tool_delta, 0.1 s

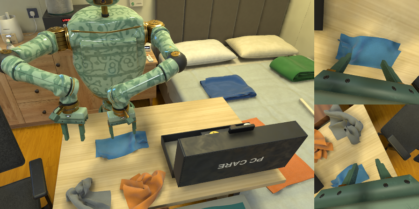R -316 650 669, 0 98 -18, -100 0 5, 51. L -149 735 781, 0 100 -1, -95 -1 -31, 87. Base. Camera 811, 0 59 81, 100 0 0

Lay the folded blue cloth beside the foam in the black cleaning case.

L498502515500500501497 B500500500
